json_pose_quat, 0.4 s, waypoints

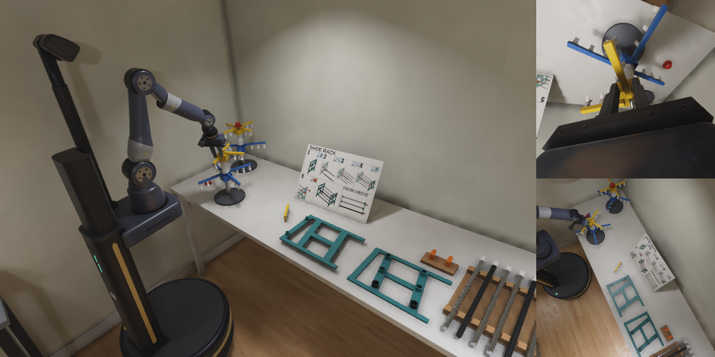R 467 -40 292, 24 12 -96, -45 89 0, 25. Base. Camera -518 -1233 960, 66 58 -48, 62 -78 -10
{"arm": {"position": [0.467, -0.040, 0.292], "rotation": [0.133, -0.228, 0.964, 0.031], "gripper": 0.025}, "base": [0.000, 0.000, 0.000]}

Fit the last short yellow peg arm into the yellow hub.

{"arm": {"position": [0.463, -0.087, 0.311], "rotation": [0.122, -0.399, 0.907, 0.051], "gripper": 0.034}}
